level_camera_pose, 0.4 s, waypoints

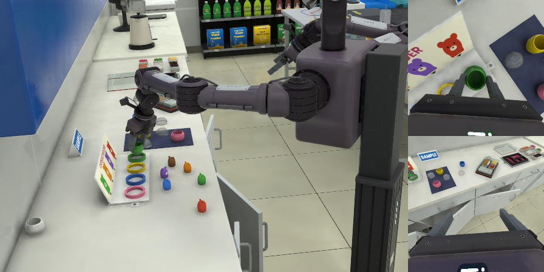R 250 555 2009, -69 66 31, 32 -11 94, 110. L -286 742 1713, -30 93 19, 56 1 83, 48. Base. Camera 1664, -2 39 92, 100 6 0
R562639752431566531532489594110 L429685678470593519556501583048 B500500500

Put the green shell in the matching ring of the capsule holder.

L429687678470593520556500583043
